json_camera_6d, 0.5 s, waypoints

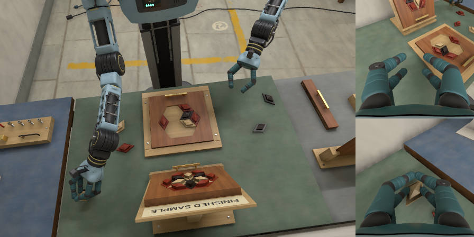R -335 263 751, -46 87 19, -81 -49 32, 0, tips 19 -6 131, 19 7 130, -19 18 131, -19 -18 131. L 231 -122 840, -37 91 16, -87 -40 27, 32, tips 19 24 131, 19 -24 131, -19 -24 131, -19 24 132. Base. Camera 1653, -4 -49 -87
{"right": {"position": [-0.335, 0.263, 0.751], "rotation": [-0.370, 0.009, -0.929, -0.809, -0.495, 0.318], "gripper": 0.000, "thumb": [0.019, -0.006, 0.131], "index": [0.019, 0.007, 0.130], "middle": [-0.019, 0.018, 0.131], "ring": [-0.019, -0.018, 0.131]}, "left": {"position": [0.231, -0.122, 0.840], "rotation": [-0.310, 0.038, -0.950, -0.875, -0.403, 0.269], "gripper": 0.032, "thumb": [0.019, 0.024, 0.131], "index": [0.019, -0.024, 0.131], "middle": [-0.019, -0.024, 0.131], "ring": [-0.019, 0.024, 0.132]}, "base": [0.000, 0.000, 0.000]}

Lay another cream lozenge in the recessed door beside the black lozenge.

{"right": {"position": [-0.297, 0.208, 0.735], "rotation": [-0.298, 0.047, -0.953, -0.886, -0.386, 0.258], "gripper": 0.001, "thumb": [0.019, -0.004, 0.130], "index": [0.019, 0.004, 0.129], "middle": [-0.019, 0.012, 0.129], "ring": [-0.019, -0.012, 0.130]}, "left": {"position": [0.231, -0.121, 0.840], "rotation": [-0.309, 0.037, -0.950, -0.875, -0.403, 0.269], "gripper": 0.032, "thumb": [0.019, 0.024, 0.131], "index": [0.019, -0.024, 0.131], "middle": [-0.019, -0.025, 0.131], "ring": [-0.019, 0.024, 0.132]}, "base": [0.000, 0.000, 0.000]}
